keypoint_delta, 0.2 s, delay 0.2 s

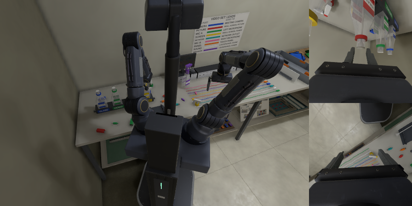R 385 651 798, 0 100 0, -97 0 24, 110. L -225 752 1031, -69 57 45, -55 -1 -83, 35. Base. Camera 970, -2 69 73, 100 3 0

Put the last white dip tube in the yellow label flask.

R500500500 L501487498505501509499501496 B500500500
